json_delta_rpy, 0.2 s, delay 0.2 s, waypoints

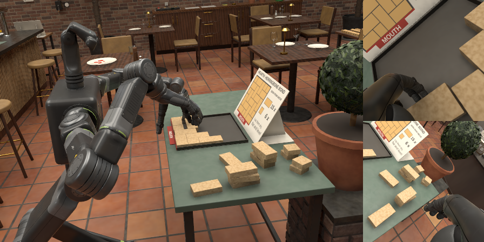R 332 -290 349, 0 0 -100, 94 35 0, 96, tips 15 -12 123, 21 106 124, 4 106 125, -13 107 122, -28 104 102. L 517 395 37, -21 2 -98, -97 8 22, 65, tips 15 -7 125, 24 -87 125, 6 -87 125, -10 -40 62, -21 -39 56. Base. Camera 198 -1231 783, 15 90 -41, 98 -19 -7

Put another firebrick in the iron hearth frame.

{"right": {"position": {"x": -0.6, "y": 0.3, "z": 0.5}, "rotation": {"roll": 0.0, "pitch": -0.1, "yaw": -0.7}}, "left": {"position": {"x": -20.0, "y": 1.9, "z": 0.0}, "grip": 0.66, "thumb": {"thumb_x": 0.1, "thumb_y": -0.1, "thumb_z": 0.0}, "index": {"index_x": 0.0, "index_y": 0.9, "index_z": 0.0}, "middle": {"middle_x": 0.0, "middle_y": 1.0, "middle_z": 0.0}, "ring": {"ring_x": 0.0, "ring_y": 0.0, "ring_z": 2.4}, "little": {"little_x": 0.8, "little_y": 0.1, "little_z": 2.9}}, "base": {"forward": 0.0, "left": 0.3, "turn_left": 0.0}}
